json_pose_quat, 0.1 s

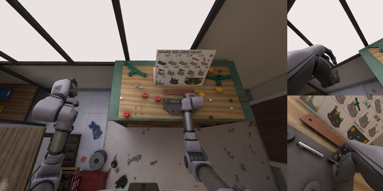R 479 -337 27, -18 -8 -98, 97 -15 -17, 4, tips 15 33 108, 22 60 110, 5 44 74, -11 40 66, -27 38 59. L 470 380 311, 33 7 -94, -92 -19 -34, 4, tips 15 -32 108, 22 -60 109, 5 -44 74, -11 -40 66, -27 -38 59. Base. Head 0 69. Camera 216 0 854, 36 0 -93, 0 -100 0
{"right": {"position": [0.479, -0.337, 0.027], "rotation": [0.031, -0.751, -0.653, 0.095], "gripper": 0.004, "thumb": [0.015, 0.033, 0.108], "index": [0.022, 0.060, 0.110], "middle": [0.005, 0.044, 0.074], "ring": [-0.011, 0.040, 0.066], "little": [-0.027, 0.038, 0.059]}, "left": {"position": [0.470, 0.380, 0.311], "rotation": [0.134, -0.763, 0.623, -0.109], "gripper": 0.004, "thumb": [0.015, -0.032, 0.108], "index": [0.022, -0.060, 0.109], "middle": [0.005, -0.044, 0.074], "ring": [-0.011, -0.040, 0.066], "little": [-0.027, -0.038, 0.059]}, "base": [0.000, 0.000, 0.000], "head": [0.002, 1.198]}

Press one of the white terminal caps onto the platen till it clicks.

{"right": {"rotation": [0.031, -0.751, -0.653, 0.094], "thumb": [0.015, 0.032, 0.108], "index": [0.022, 0.059, 0.109]}, "left": {"thumb": [0.015, -0.033, 0.108], "ring": [-0.011, -0.040, 0.065]}}
